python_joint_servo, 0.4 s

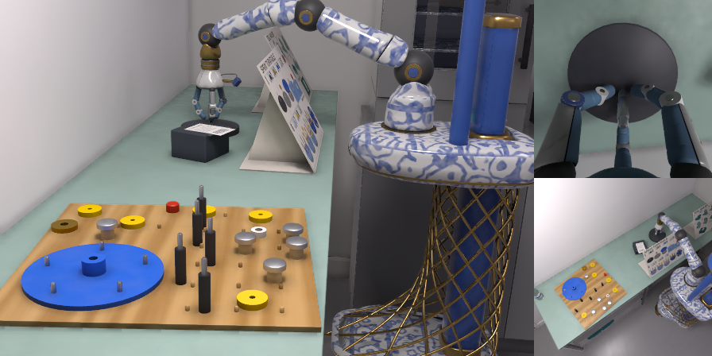R joints 6 59 -9 52 8 69 -64, 674 -110 52, 0 0 -100, 64 76 0, 28, tips 0 -22 146, 19 11 146, -19 11 147. Torso joints 583. Base. Camera 259 1911 530, 11 -94 -32, -99 -12 2
arm.servo_j([0.112, 1.034, -0.155, 0.900, 0.147, 1.213, -1.114])
arm.gripper.move(0.028)
arm.move_thumb(0.000, -0.022, 0.146)
arm.move_index(0.019, 0.011, 0.146)
arm.move_middle(-0.019, 0.011, 0.147)
torso.move(0.583)
base.move(0.000, 0.000, 0.000)

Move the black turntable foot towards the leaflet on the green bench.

arm.servo_j([0.114, 1.053, -0.153, 0.897, 0.147, 1.196, -1.113])
